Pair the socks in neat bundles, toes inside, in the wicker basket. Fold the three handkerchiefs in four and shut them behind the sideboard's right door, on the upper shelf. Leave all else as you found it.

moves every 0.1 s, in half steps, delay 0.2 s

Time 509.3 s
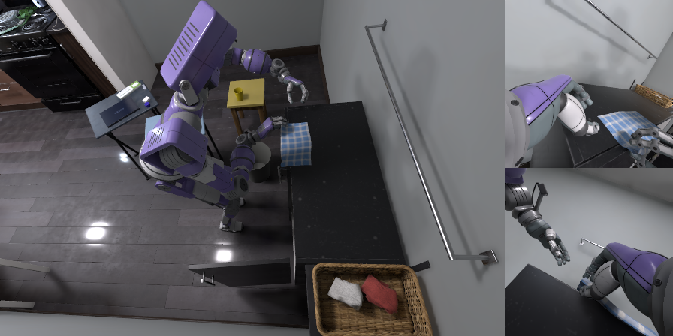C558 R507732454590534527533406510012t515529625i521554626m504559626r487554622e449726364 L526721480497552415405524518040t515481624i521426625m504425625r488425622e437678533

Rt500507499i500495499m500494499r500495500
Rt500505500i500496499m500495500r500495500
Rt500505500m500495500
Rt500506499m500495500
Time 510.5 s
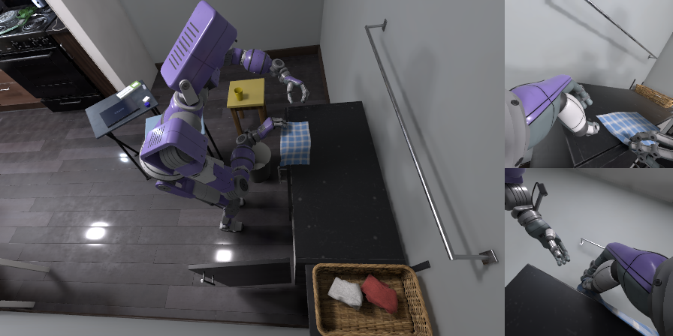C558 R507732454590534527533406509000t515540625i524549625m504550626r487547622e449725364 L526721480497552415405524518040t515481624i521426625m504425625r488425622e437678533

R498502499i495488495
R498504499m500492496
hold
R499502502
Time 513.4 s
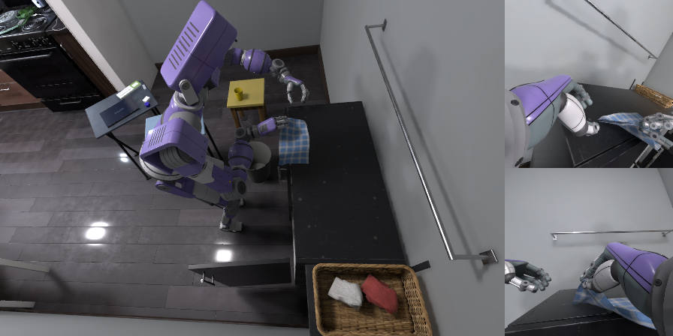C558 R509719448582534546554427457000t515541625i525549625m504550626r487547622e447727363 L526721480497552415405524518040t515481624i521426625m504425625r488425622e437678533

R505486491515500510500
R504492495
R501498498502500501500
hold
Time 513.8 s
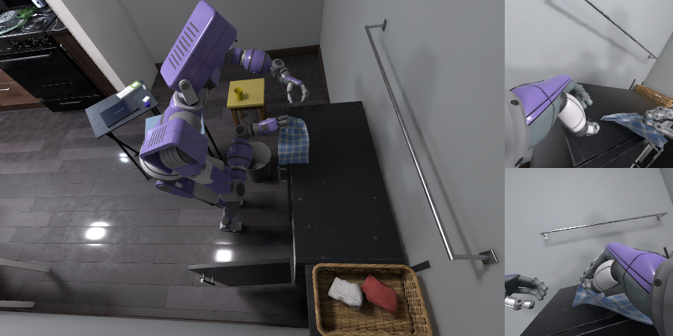C558 R510716447579535550560437450000t515541625i525549625m504550626r487547622e446727362 L526721480497552415405524518040t515481624i521426625m504425625r488425622e437678533

hold
hold
L500504494t500503500i500497500m500497500r500497500
L501510486t500506500i500494500m500494500r500494500
L502514477
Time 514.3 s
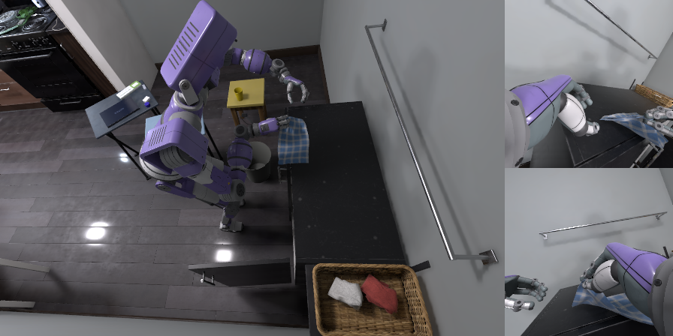C558 R510716446579535550559437450000t515541625i525549625m504550626r487547622e446727362 L526721479497552415405524518041t515481624i521425625m504425625r488425622e437678533

L503516471
L502516468
L501516470
L501514470
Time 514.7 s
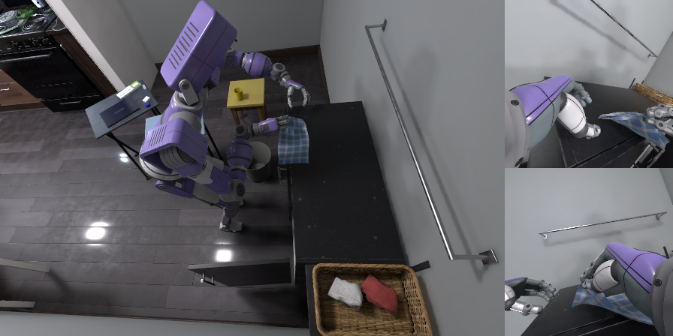C558 R510716446579535550559437450000t515541625i525549625m504550626r487547622e446727362 L527724474497552415405524518052t515486624i521420625m504419625r488420622e439681532

L500512468
L500510468
L500508468
L500506468
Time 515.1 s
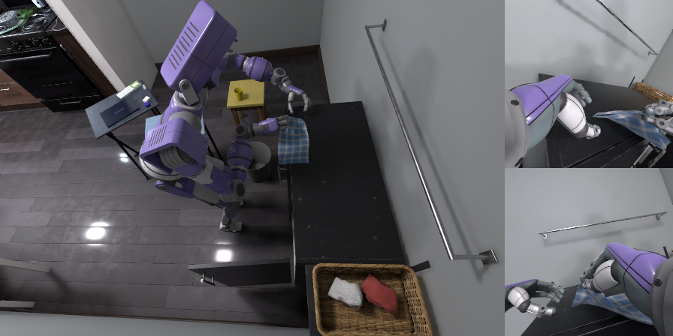C558 R510716446579535550559437450000t515541625i525549625m504550626r487547622e446727362 L527727467497552415405524518052t515486624i521420625m504419625r488420622e440684531

L499506470
L499506470
L499504465
L498504467
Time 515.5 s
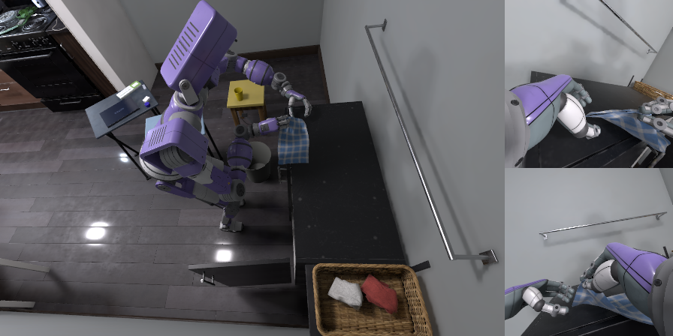C558 R510716446579535550559437450000t515541625i525549625m504550626r487547622e446727362 L527729459497552415405524518052t515486624i521420625m504419625r488420622e441686529

L497502469
L496502471
L498502478
L500500489
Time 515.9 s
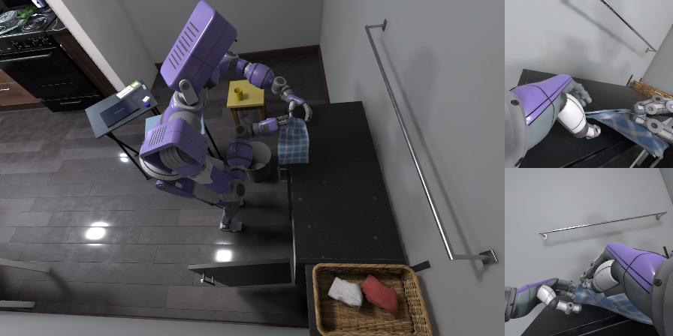C558 R510716446579535550559437450000t515541625i525549625m504550626r487547622e446727362 L527729453497552415405524518052t515486624i521420625m504419625r488420622e443687528

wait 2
Lt500496500i500503500m500503500r500503500
Lt500493500i500505500m500505500r500505500
Lt500494500i500505500m500505500r500505500
Lt500496500i500505500m500505500r500505500
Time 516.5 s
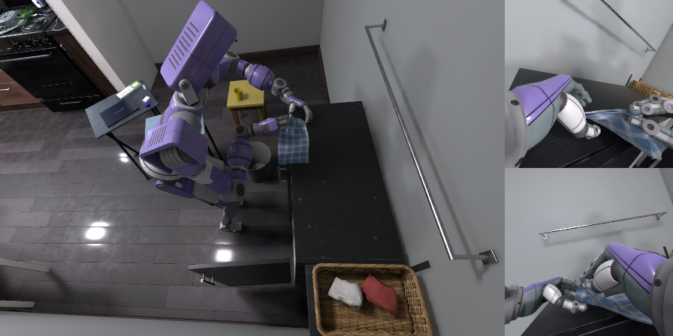C558 R510716446579535550559437450000t515541625i525549625m504550626r487547622e446727362 L527729451497552415405524518048t515484624i521421625m504421626r488421622e443688528

Lt500496500i500505500m500505500r500505500
Li500505500m500505500r500505500
Lt500496500i500505500m500505500r500505500
Lt500496500i500505500m500505500r500505500
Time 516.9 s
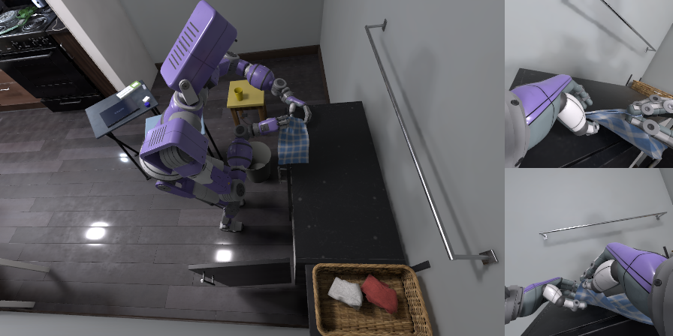C558 R510716446579535550559437450000t515541625i525549625m504550626r487547622e446727362 L527729451497552415405524518034t515478624i521429625m504429625r488429622e443688528

Lt500496500i500505500m500505500r500505500
Lt500496500i500505500m500506500r500505500
Lt500496500i500505500m500506500r500505500
Lt500496500i500505500m500506500r500505500
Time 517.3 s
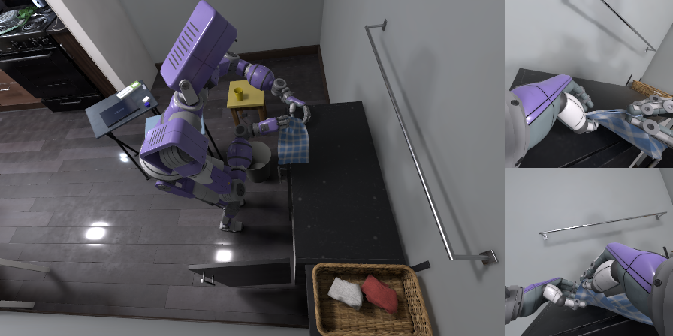C558 R510716446579535550559437450000t515541625i525549625m504550626r487547622e446727362 L527729451497552415405524518023t515473624i521435625m504435626r488435622e443688528

Lt500495500i500505500m500506500r500505500
Lt500495500i500505500m500506500r500505500
Lt500495500i500505500m500506500r500505500
Lt500495500i500505500m500506500r500505500
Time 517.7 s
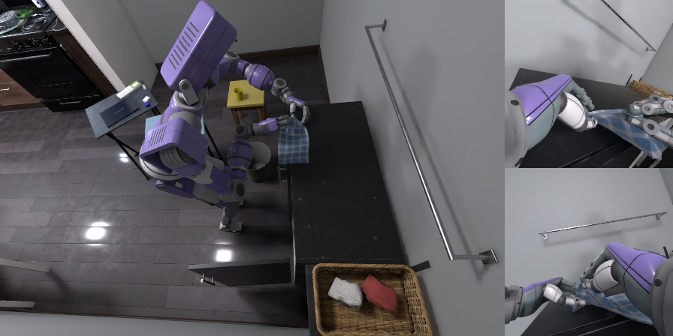C558 R510716446579535550559437450000t515541625i525549625m504550626r487547622e446727362 L527729451497552415405524518012t515468624i521441625m504442626r488441622e443688528

Lt500495500i500505500m500506500r500506500
Lt500495500i500506500m500506500r500506500
Lt500495500i500506499m500505499r500506500
Lt499493499i500506498
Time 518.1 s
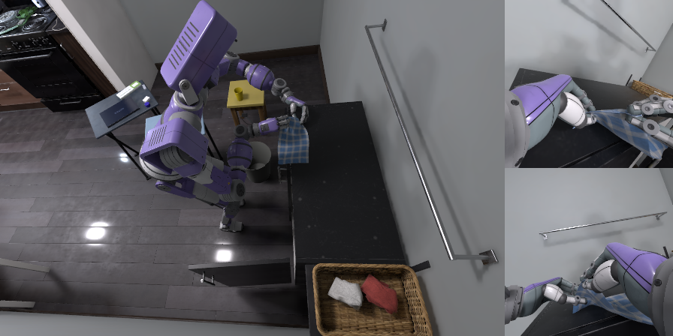C558 R510716446579535550559437450000t515541625i525549625m504550626r487547622e446727362 L527729451497552415405524518000t516463625i521447626m504449626r488448622e443688528

Lt500493498i500504499
Lt501484495i499508497m501506497
Lt502477491i499513495m501508496
Lt502474490i498515494m501508496
hold
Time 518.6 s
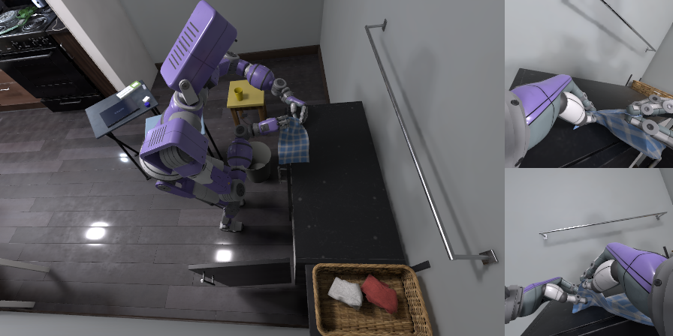C558 R510716446579535550559437450000t515541625i525549625m504550626r487547622e446727362 L527729451497552415405524518000t515463625i521449626m504452626r488452622e443688528

hold
L500500500t503475490
hold
hold
hold
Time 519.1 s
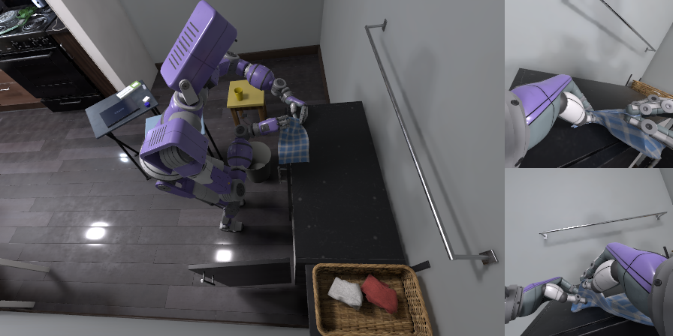C558 R510716446579535550559437450000t515541625i525549625m504550626r487547622e446727362 L526729451497552415405524518000t515462625i517449626m503453626r488452622e443688528

hold
hold
hold
L500500500
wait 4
L499500502
hold
L500500500
hold
hold
R500498500503498503500 L503496497506508490500
R500498500504498506500 L504492495510518480500
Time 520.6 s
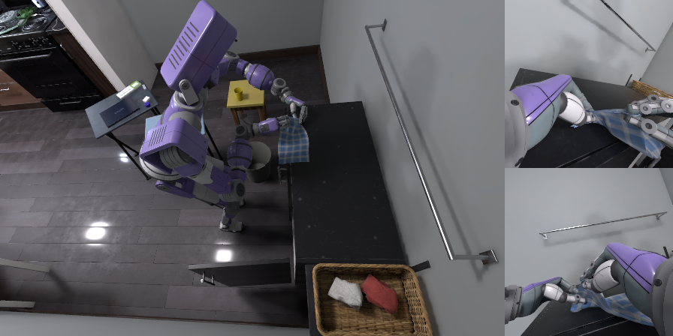C558 R510716446579535550559437450000t515541625i525549625m504550626r487547622e446727362 L526729452497552415405524518000t515462625i517449626m503453626r488452622e443687528

R499498497504498506500 L504490495511520476500
R499498497504498506500 L502488494512520475500
R501500498504496506500 L502488494514520475500
R501500498504496506500 L502490494513520477500
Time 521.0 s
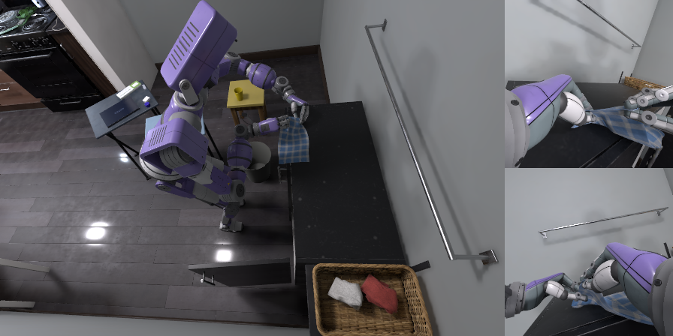C558 R510716446577537552563441449000t515541625i525549625m504550626r487547622e445727361 L527727451495560420413537534000t514462625i517449626m503453626r488452622e445688527

R501498498504498506500 L504490495511520476500
R498498499504498506500 L504488495512520475500
R500500500504498506500 L502488494511520476500
R501500498504498506500 L502490494513520477500
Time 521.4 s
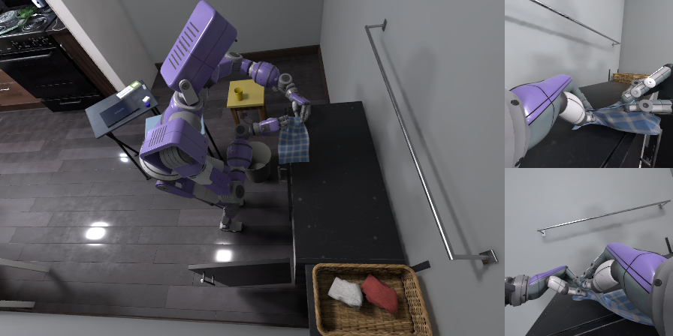C558 R510716446574539556567446449000t515541625i525549625m504550626r487547622e445727360 L528725450495570428429548552000t514462625i517449626m503453626r488452622e449688525

R501498498504498506500 L502490494513520477500
R499498497504498506500 L502490494514520475500
R499498497507498505500e502500494 L501490492513520477500
R498498495511500504500 L502488490514520482500
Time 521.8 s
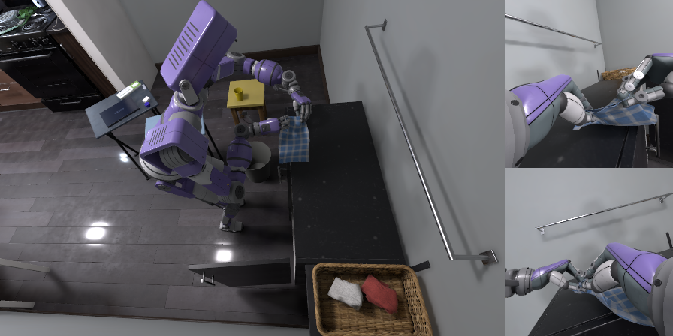C558 R510716446571540558570451448000t515541625i525549625m504550626r487547622e445727360 L528723449498577437447553566000t514462625i517449626m503453626r488452622e452687524

R498498493512502502500 L502488488515520482500
R498498493512504502500 L502490490515520482500
R498498495512504502500 L500490489514520482500
R498498495514504503500 L502488488513520484500
